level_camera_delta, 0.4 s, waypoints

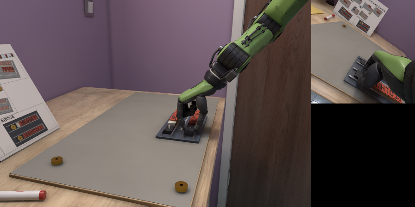R 100 278 693, -1 100 -6, -96 1 28, 10, tips 16 29 124, 16 62 125, 7 45 63, -11 44 55. Base. Camera 320, 0 29 96, 100 0 0

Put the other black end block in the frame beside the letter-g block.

R500501500500500500503t500498500i500503500m500500500r500500500 B500500500
